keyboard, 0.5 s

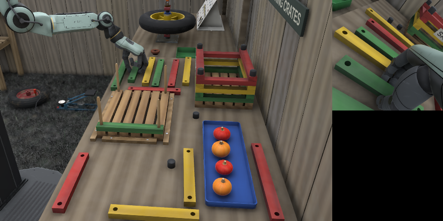R -145 614 1396, 0 100 0, 100 0 -9, 28, tips 20 32 149, 31 79 150, 8 80 150, -13 49 80. Base. Camera 1483, 0 52 86, 100 0 0

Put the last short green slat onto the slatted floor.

> x18 thumb 2 26 -9 index -2 -13 -4 middle 0 -12 -4 ring 0 0 -3
